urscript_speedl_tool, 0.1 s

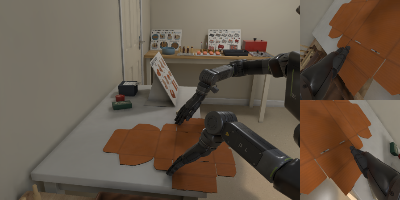R 229 512 1082, 24 97 5, -95 25 -18, 26, tips 56 104 75, 26 140 102, 4 151 105, -17 145 98, -40 123 85. L 158 513 651, 21 97 -12, 85 -24 -47, 28, tips 56 -104 75, 27 -143 97, 4 -151 105, -18 -145 97, -40 -123 85. Base. Camera 1330, 0 35 94, 100 1 0

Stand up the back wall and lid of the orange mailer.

speedl(in_tool([0.043, -0.043, -0.046, -0.37, 0.02, -0.46]), a=5) # right
rq_move(184) # right
set_thumb([0.000, 0.000, 0.000]) # right
set_index([0.000, 0.000, 0.000]) # right
set_middle([0.000, 0.000, 0.000]) # right
set_ring([0.000, 0.000, 0.000]) # right
set_little([0.000, 0.000, 0.000]) # right
speedl(in_tool([-0.064, -0.016, -0.052, 0.26, -0.01, 0.26]), a=5) # left
rq_move(184) # left
set_thumb([0.000, 0.000, 0.000]) # left
set_index([0.000, 0.000, 0.000]) # left
set_middle([0.000, 0.000, 0.000]) # left
set_ring([0.000, 0.000, 0.000]) # left
set_little([0.000, 0.000, 0.000]) # left
set_base([0.000, 0.000, 0.00])
